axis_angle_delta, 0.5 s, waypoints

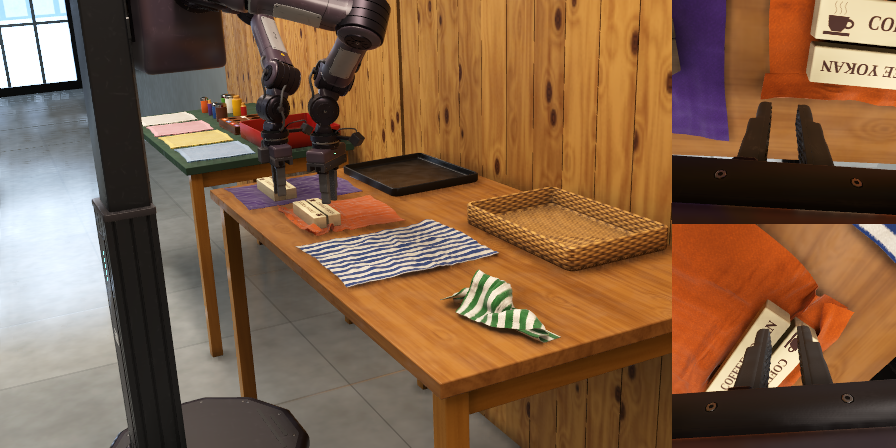R 347 -92 74, 0 0 -100, -79 -61 0, 22. L 290 88 61, 0 0 -100, -5 -100 0, 21. Base. Camera -367 -1773 588, 38 87 -30, 91 -41 -6

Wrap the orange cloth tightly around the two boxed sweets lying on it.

right position: -4.4 -1.6 -0.6; rotation: 0.00 0.00 1.00 34.5
left position: 0.0 0.0 0.0
base: 0.0 0.0 0.0
